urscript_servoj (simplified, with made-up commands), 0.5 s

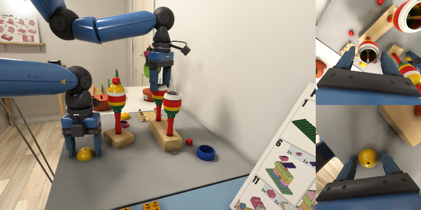R joints -40 -10 90 0 -79 144, 291 -37 12, 0 0 -100, 97 -23 0, 67. L joints -17 25 77 0 -102 144, 560 65 185, 0 0 -100, -80 -60 0, 68. Torso joints 830. Base. Camera 347 -536 339, 31 89 -34, 95 -31 4
right: servoj([-0.7053, -0.1788, 1.5625, -0.0020, -1.3861, 2.5094])
right: rq_move(74)
left: servoj([-0.3029, 0.4312, 1.3426, 0.0025, -1.7748, 2.5130])
left: rq_move(70)
set_torso([0.830])
set_base([0.000, 0.000, 0.0000])

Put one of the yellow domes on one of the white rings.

right: servoj([-0.7055, -0.1805, 1.5713, -0.0026, -1.3928, 2.5097])
right: rq_move(150)
